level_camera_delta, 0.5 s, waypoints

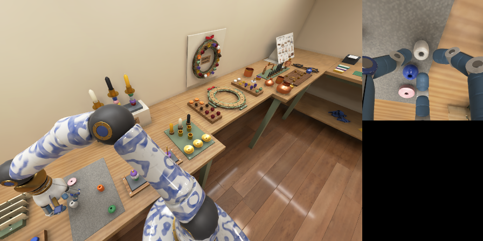R -454 620 183, -1 100 0, -94 -1 -35, 32, tips 0 -24 147, 20 12 146, -21 12 146. Base. Camera 682, 0 69 72, 100 0 0

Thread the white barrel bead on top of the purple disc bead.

R501533501500500500501t500500499i500500500m500500500 B500500500
